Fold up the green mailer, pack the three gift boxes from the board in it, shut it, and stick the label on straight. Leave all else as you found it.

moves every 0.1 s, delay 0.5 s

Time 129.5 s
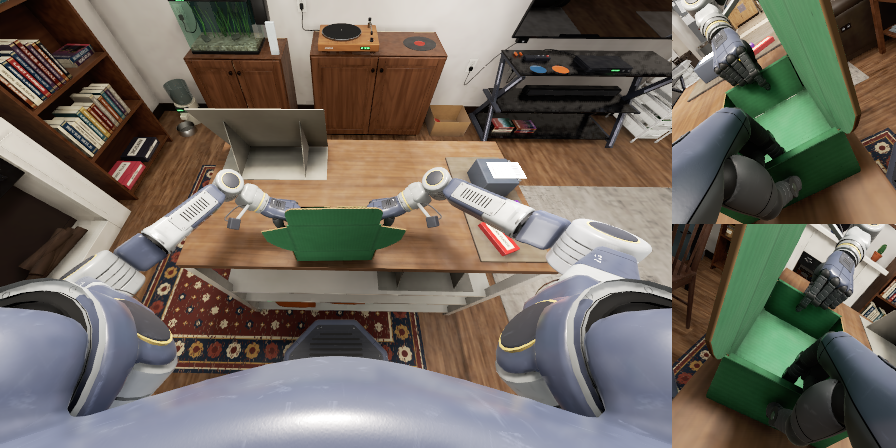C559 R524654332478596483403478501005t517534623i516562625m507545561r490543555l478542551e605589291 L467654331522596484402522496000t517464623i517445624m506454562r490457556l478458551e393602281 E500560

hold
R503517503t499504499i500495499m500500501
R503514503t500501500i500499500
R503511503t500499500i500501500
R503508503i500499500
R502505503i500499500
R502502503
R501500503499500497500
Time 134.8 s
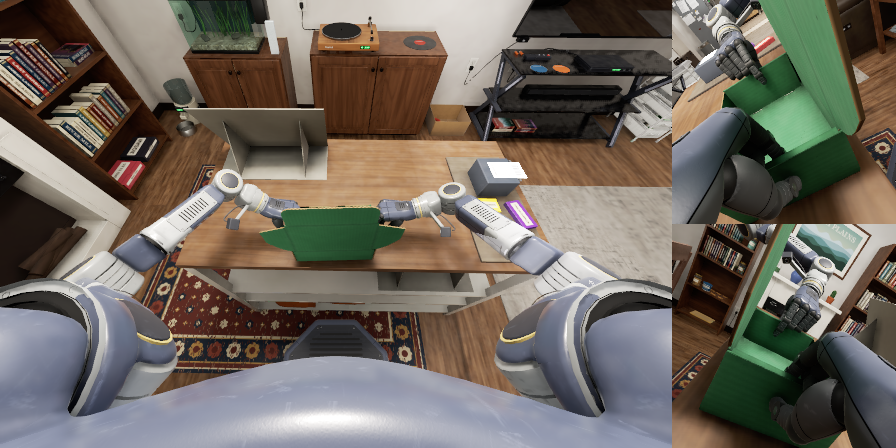C559 R525652331448584484414449507000t517539621i516562625m506545562r489543556l478542551e604601280 L467654330522596484402522496000t517464623i517445624m506455562r490457556l478458551e393602280 E500560

R500502503499500500500
R499503503499499494500t503515495i503480492
R498504503500498488500t502511496i502484493
R497505502500498485500t502508498i502486495
R496506502500497485500t501507498i501489496
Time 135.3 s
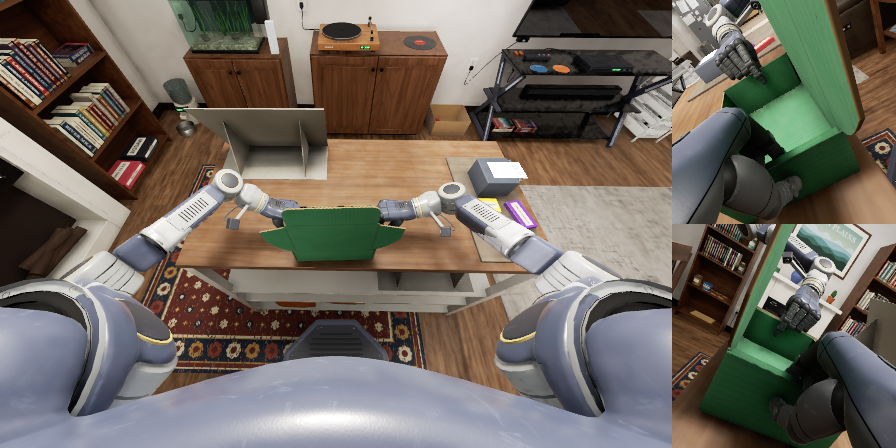C559 R525652331449584484414449507000t516539622i516561625m506545562r489543556l478542551e604601280 L467654330522596484402522496000t517464623i517445624m506455562r490457556l478458551e393602280 E500560

R496506503500497487500t501506498i501490496e509477507
R497508502500498489500i501492497
R499510502500499493500t501506498i501494497
R500512502i501495498
R500514502t501505499
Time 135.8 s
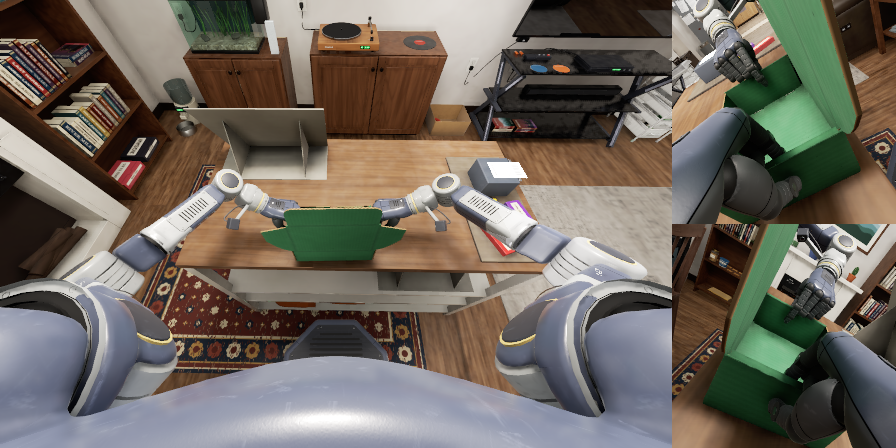C559 R525653331466593483406466504000t517538622i516559624m507545562r489543556l478542551e605595285 L467654330522596484402522497000t517464623i517445624m506454562r490457556l478458551e392602280 E500560

R500516502t499506499
R500518502
R501520502t499506498
R501522502i500496499
R501523502t499506498
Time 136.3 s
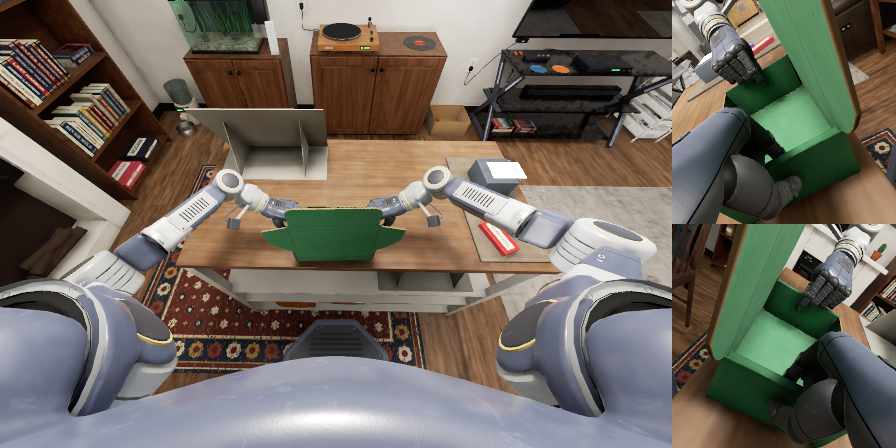C559 R525653332478596484402478501000t517537622i516559623m507545561r489543556l478542551e605589291 L467654331522596484402521496000t517464623i517445624m506454562r490457556l478458551e393602281 E500560

hold
hold
R501524502t499505499
Ri500498500
R502525501t499504499
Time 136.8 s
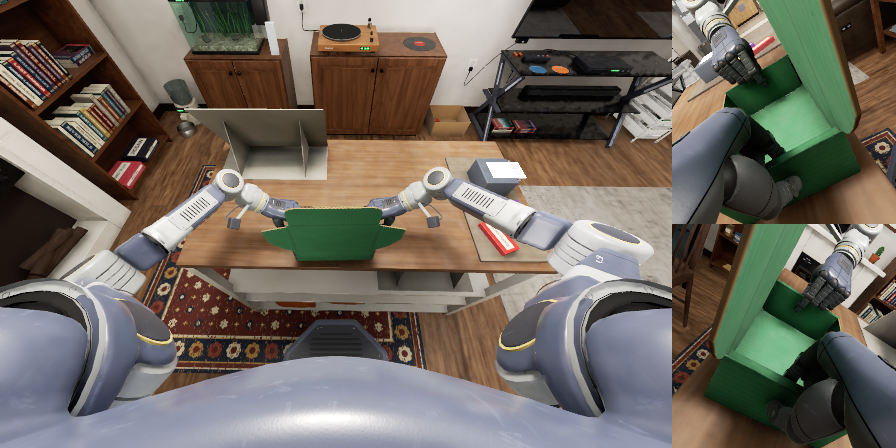C559 R524654333477596485403477501001t517536623i516558623m507546560r489543555l478542551e605590291 L467654331522596484402521496000t517464623i517445624m506454562r490457556l478458551e393602282 E500560

R502525501
hold
R502525501
Ri500499499
Rt499504499
hold
Ri500499500
R503526501
hold
R503527501
hold
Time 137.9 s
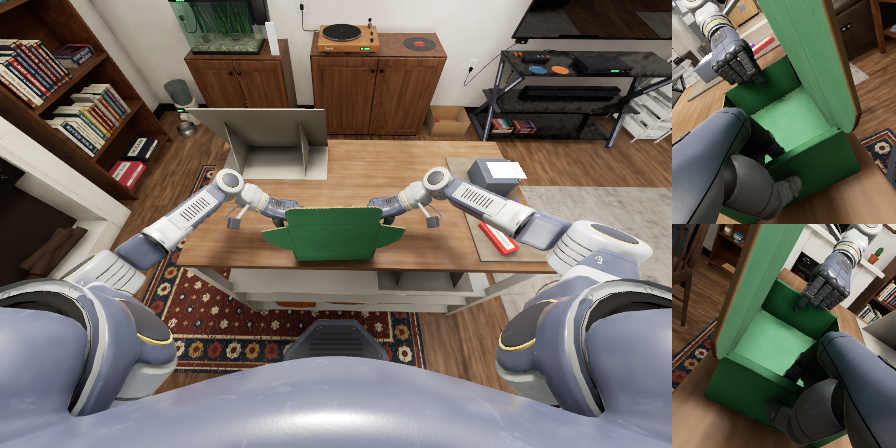C559 R524654333477596486403477501002t517535623i516558624m507546560r489543555l478542551e605590291 L467654331522596484402522496000t517464623i517445624m506454562r490457556l478458551e393602282 E500560

hold
R503527500495499497500t500512496i502492497m500499504r500499502l501500501
Rt501521492i503482493m500499505
R504528499494499497500t502526489i504479490m500499504r500500501
R504528499493499497500t502526489i504478490
Rt502526489
R504528498494499498500m500500503
R505528498494500500500
R505527499494500502500
R505526499494500503500
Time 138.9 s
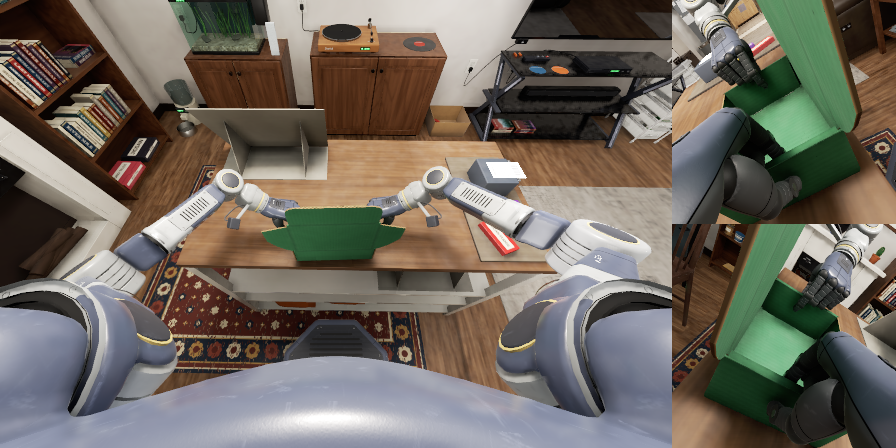C559 R524654334478596485403478501000t517536623i516557623m507546560r490543555l478542551e605590292 L467654331522596484402522496000t517464623i517445624m506455562r490457556l478458551e393602282 E500560

R505525499494501503500e504509487
R505525499494501501500
hold
hold
R503522500495500498500
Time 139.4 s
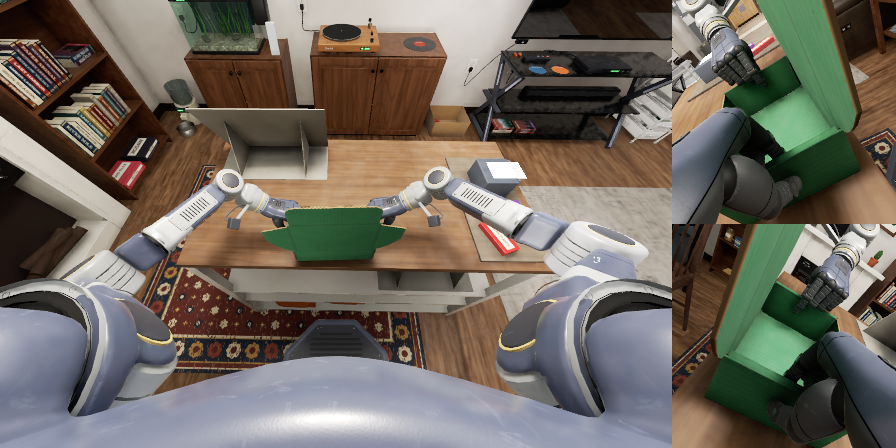C559 R525653333475595484403475500000t516536623i516557624m507546560r489544556l478542551e605591291 L467654331522596484402522496000t517464623i517445624m506454562r490457556l478458551e393602282 E500560

R503519500496500497500
R502516500
R502512500496500497500
R501509501
R501506501497500498500
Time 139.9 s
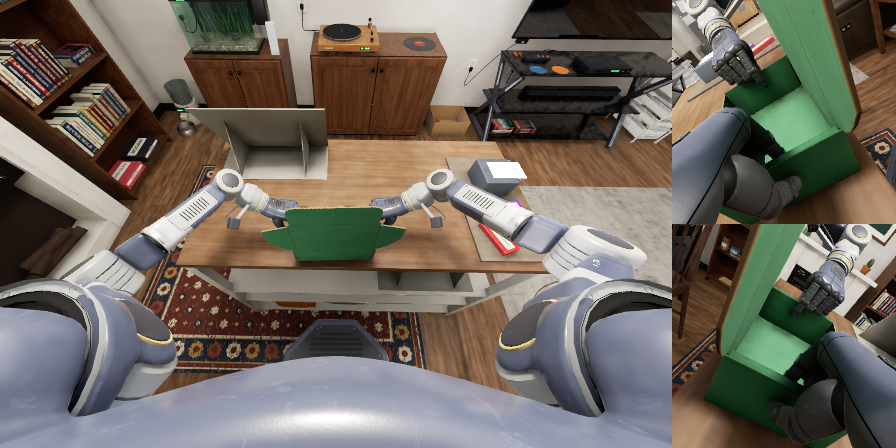C559 R525653333471594483404471501001t516536623i516557624m507547561r489544557l478542552e605592290 L467654331522596484402522496000t517464623i517445624m506454562r490457556l478458551e393602282 E500560

R500503501498500498500
R500500502499500498500
Rt503527488i505475488r500500499l500500499
R500501502
hold
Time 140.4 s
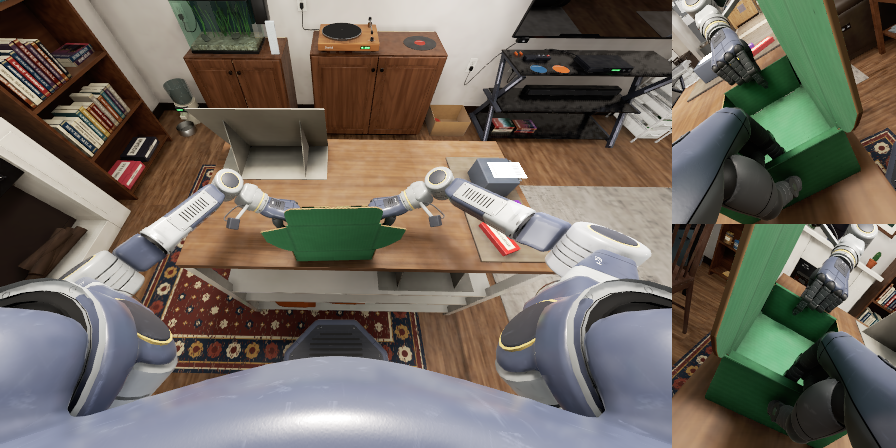C559 R525653332475595483403475501000t516537623i516557624m507546561r489543557l478542552e605590290 L467654330522596484402522497000t518464623i517445624m506455562r490457556l478458551e393602281 E500560

hold
R501503503501501505500
R502504503502501510500e510510476
R503503502502501512500
R503503502502501512500
R502504502503502512500
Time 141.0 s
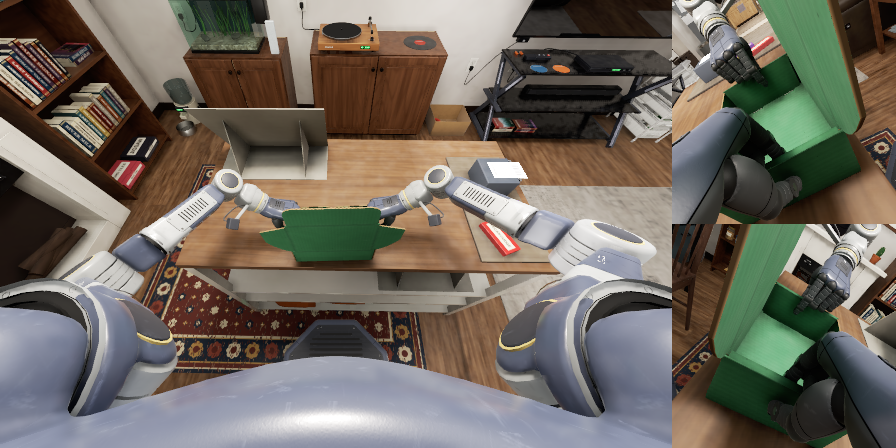C559 R524652331477596483403477501000t516537623i516557624m507546562r490543556l478542551e605589290 L467654330522596484402521497000t518464623i517445624m506455562r490457556l478458551e393602280 E500560

R502504502503502512500
R502504502503501512500
R501503502502501511500
R501502503501501508500
hold
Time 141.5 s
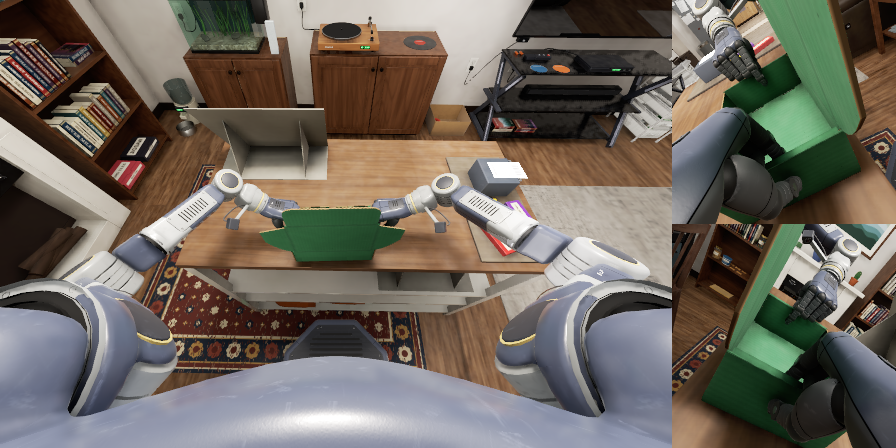C559 R525652332462592487408462501000t516538623i516557624m507546563r490543556l478542551e606596283 L467654330522596484402521497000t518464623i517445624m506455562r490457556l478458551e393602280 E500560

hold
R499502502499499497500e510491493
R498503503498499492500
R498503503497499490500
R498504502497499489500
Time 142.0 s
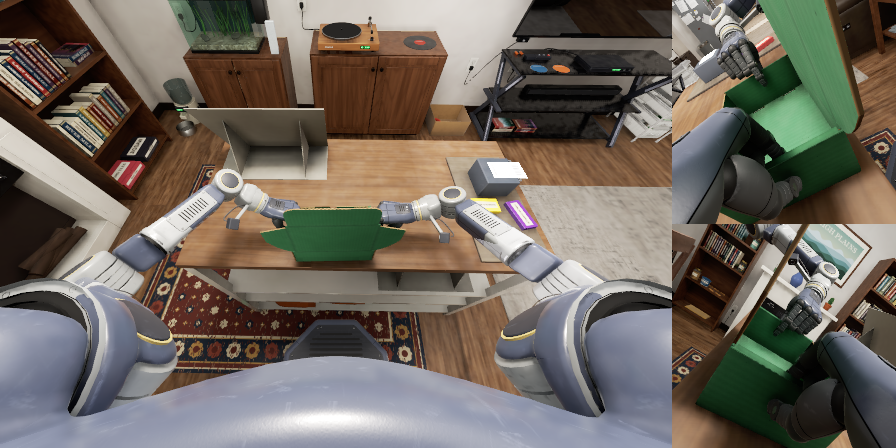C559 R525653332447584492415447502000t517537623i516558624m507546563r490543556l478542551e603603277 L467654330522596484402521497000t518464623i517445624m506455562r490457556l478458551e393602280 E500560

R498504503497498488500
R498505503497498488500
R498506503497499490500e508482505
R499508503498500493500t501526488i505475487e507485503
R499510503498500495500e506491498
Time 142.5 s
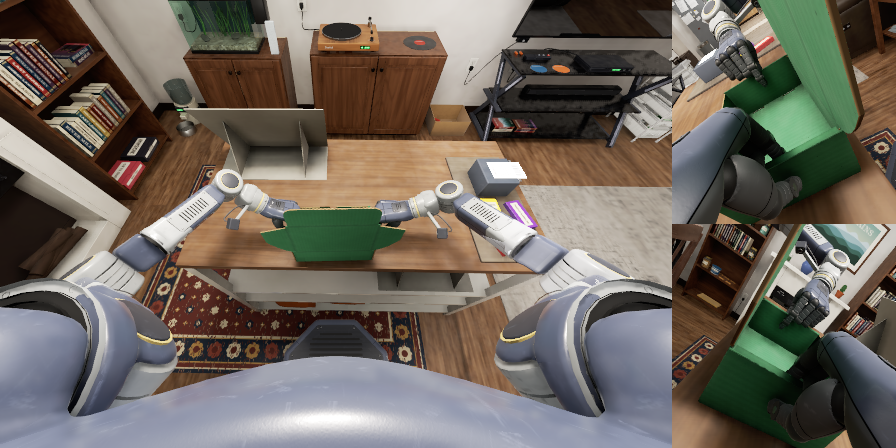C559 R525653332457590489410457502000t517538623i516557624m507546563r490543556l478542551e605598281 L467654330522596484402521497000t518464623i517445624m506455562r490457556l478458551e393602280 E500560

R500512502e505497495
R501514502499499498500
R501516502498499498500
R501518502
R501520502498500498500
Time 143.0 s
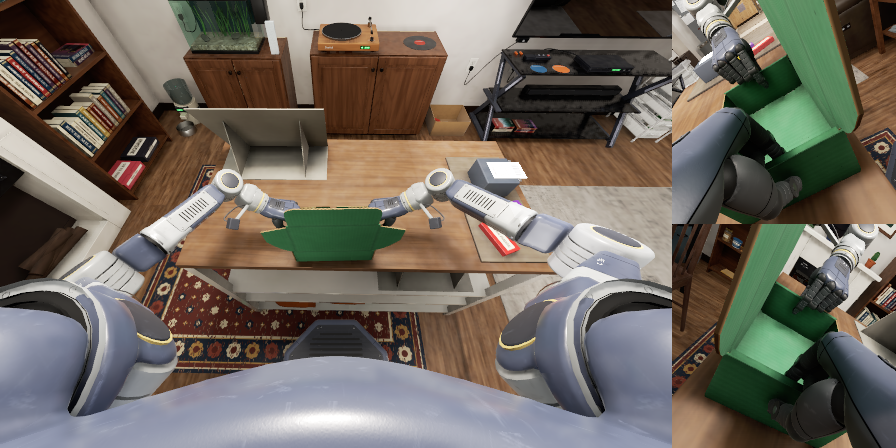C559 R525653332475596485403475501000t516538623i516557624m507546562r490543556l478542551e605590290 L467654330522596484402521497000t518464623i517445624m506455562r490457556l478458551e393602281 E500560

hold
hold
R501515502t501514495i502487495 L500506502t501488496i501512495
R500511502t500499500i500499500m500500501 L499504502t500499500i500500501m500500501
R500507501t500498500i500501500 L499502502499499500500t500502500i500499500m500499500
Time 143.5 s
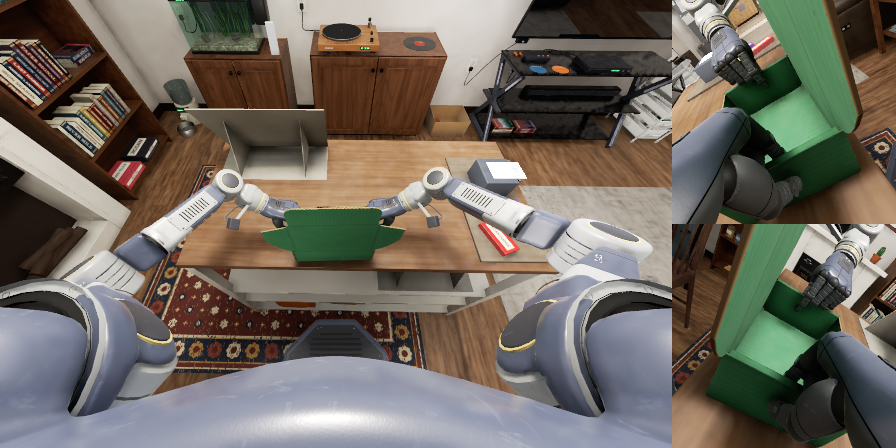C559 R524654333477596484403477501000t516538623i516556624m507546562r490543555l478542551e605589291 L467654331522596484402521496000t518464623i517445624m506455562r490457556l478458551e393602281 E500560

R500503501t500497500i500502500 L498500502499498500500t501503500i501498500m500499500
R500499501t500497500i500503500 L498499502499498500500t500504500i500497499m500500499
R500497501499500499500t500491500i500509500m500500502r500499502l500499501 L498498502t500508500i500491500m500502503r500501502l500501501
R501497502t499482501i499518501m500497504r501496504l501498505 L498498502500499500500t499516501i499482501m500501504r500501504l501502505
R501499502t499476501i499525501m500496506r500499505l501499504 L499499502t498522501i498475501m500500507l500501503
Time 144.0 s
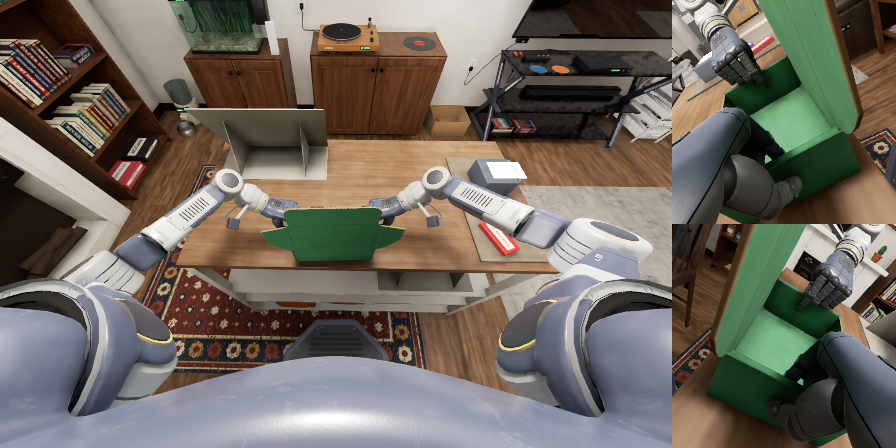C559 R524654332478596484402478501000t517538623i516557624m507546562r490543555l478542551e605589291 L467654331522596483402521496000t517465623i517444624m506455562r490457556l478458551e393602281 E500560

R501498502t499473501i499527501m500498508r500499503l501498504 L500498502t498526501i498472501m500500506r500501506l500502505
R501494503t500479500i500520500r500501505l501499504e511489493 L500493502t499521500i499479500m500500506l500501504e490494491
R501482503t500487500m499501505l501499504e514482493 L500481502m500501505r500501505e487489492
R501471502l500501503e516478491 L499471502r500500502e486486492
R506468502500501500500r500500502l500500501e517476488 L494469502500499500500m500501502r500500502l501500501e484485489
